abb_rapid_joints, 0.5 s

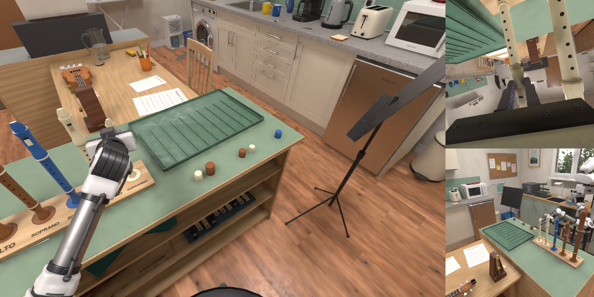R joints -97 58 76 122 -22 -62 -43, 744 355 221, 84 43 -34, -46 89 -1, 20. Torso joints 669. Base. Camera 252 4 645, 73 3 -69, 5 -100 0
MoveAbsJ [-97.4,57.7,75.8,121.9,-21.9,-62.2,-42.6], vmax, fine, tool0;
g_MoveTo 20.5;
Set_torso [668.7];
Set_base [0.0,0.0,0.0];

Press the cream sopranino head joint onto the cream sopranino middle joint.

MoveAbsJ [-97.4,56.8,76.7,120.9,-21.5,-61.8,-42.2], vmax, fine, tool0;
g_MoveTo 0.0;
